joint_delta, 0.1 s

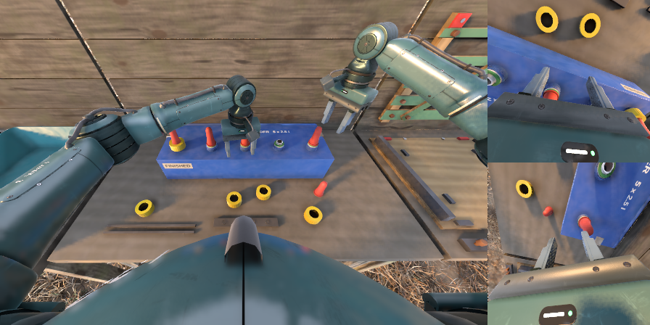R joints 85 44 -70 81 84 -105 96, 533 -277 265, 1 1 -100, 87 50 1, 48. L joints 79 10 -79 75 76 -96 72, 509 10 170, 1 1 -100, -15 99 1, 72. Torso joints 431. Base. Head 0 48. Camera 108 0 558, 67 0 -74, 0 -100 0

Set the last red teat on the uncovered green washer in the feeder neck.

R491520504532505501424500 L485524501557497495554500 E500499
